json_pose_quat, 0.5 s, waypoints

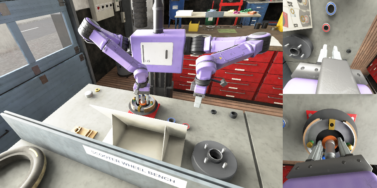R 318 -62 83, 0 0 -100, 10 -99 0, 50. L 401 249 172, 0 0 -100, -97 23 0, 21. Base. Camera 1023 128 672, -78 -22 -59, -22 97 -7
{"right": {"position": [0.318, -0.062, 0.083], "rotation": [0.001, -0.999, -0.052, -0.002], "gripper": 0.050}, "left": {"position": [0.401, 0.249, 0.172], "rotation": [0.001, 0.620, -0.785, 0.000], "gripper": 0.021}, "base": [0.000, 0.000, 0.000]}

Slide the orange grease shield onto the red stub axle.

{"right": {"position": [0.318, -0.062, 0.078], "rotation": [0.003, -0.999, -0.052, -0.002], "gripper": 0.060}, "left": {"position": [0.397, 0.257, 0.172]}}
